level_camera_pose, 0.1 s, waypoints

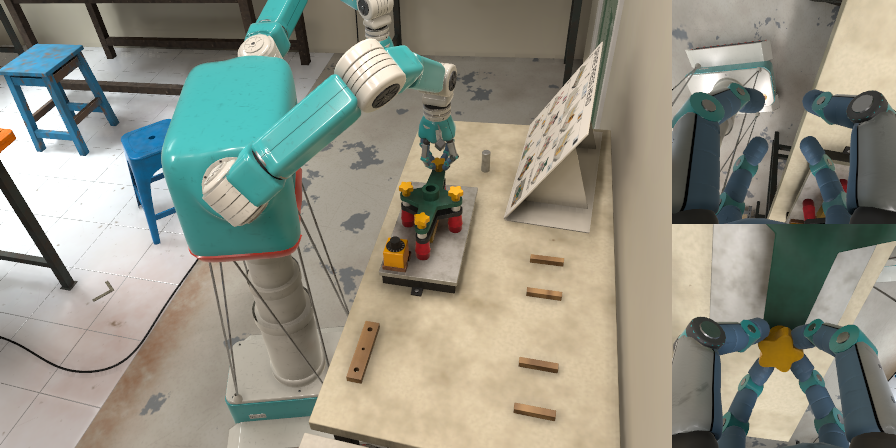R 133 829 1132, -1 100 0, -67 0 74, 23, tips 0 -23 122, 15 0 121, 0 13 122, -20 0 122. L 23 774 1439, -1 100 -1, 76 1 64, 41, tips 0 27 123, 27 0 123, 0 -27 123, -27 0 124. Base. Camera 983, -8 66 75, 99 13 0
R533707533499600500433500574023t500500500i500500500m500500500r500500500 L506694610499600499576501564041t500500500i500500500m500500500r500500500 B500500500

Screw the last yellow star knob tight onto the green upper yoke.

R534708533499600500433500574010i501500500m500501500r499500500 L509695608499600500577501564041t500500501i501500500 B499500500
